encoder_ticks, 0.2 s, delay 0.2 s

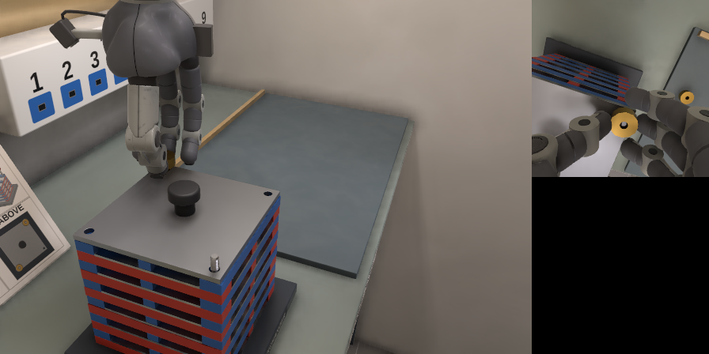R joints 2 36 29 82 -41 80 67, 645 192 200, 0 0 -100, 51 -86 0, 23, tips 0 -20 175, 30 13 176, 0 26 179, -30 12 175. Torso joints 764. Base. Camera 270 530 462, 47 -72 -51, -82 -57 4
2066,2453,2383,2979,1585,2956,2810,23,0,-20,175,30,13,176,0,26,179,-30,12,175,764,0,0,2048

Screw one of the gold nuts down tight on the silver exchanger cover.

1996,2436,2274,2976,1661,2943,3318,8,0,-10,171,30,12,176,0,13,175,-30,11,175,764,0,0,2048
